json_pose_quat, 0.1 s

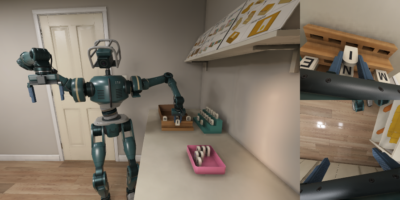R 372 -303 1187, 0 0 -100, 0 100 0, 110. L 188 534 882, -31 13 -94, -37 -93 0, 35. Base. Camera 1163 -29 1315, -93 30 -21, 32 95 -2
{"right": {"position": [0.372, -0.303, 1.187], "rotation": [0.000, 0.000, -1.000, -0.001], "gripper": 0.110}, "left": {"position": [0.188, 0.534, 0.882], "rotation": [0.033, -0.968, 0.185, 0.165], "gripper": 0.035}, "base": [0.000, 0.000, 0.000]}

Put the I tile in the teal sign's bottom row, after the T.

{"left": {"position": [0.197, 0.546, 0.916], "rotation": [0.041, -0.958, 0.231, 0.164], "gripper": 0.025}}
